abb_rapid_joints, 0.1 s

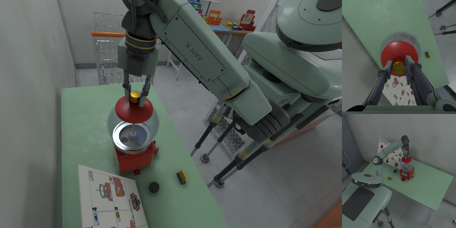R joints -43 123 67 75 61 115 73, 711 -30 1164, 2 -2 -100, -88 47 -3, 29. Torso joints 607. Base. Camera 813 292 1462, -42 -56 -72, -89 40 21
MoveAbsJ [-43.0,122.7,67.4,74.7,60.7,115.3,72.6], vmax, fine, tool0;
g_MoveTo 29.3;
Set_torso [606.5];
Set_base [0.0,0.0,0.0];

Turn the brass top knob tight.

MoveAbsJ [-43.1,122.3,66.9,74.9,61.2,115.4,102.4], vmax, fine, tool0;
g_MoveTo 24.5;
Set_base [0.0,-0.2,0.0];
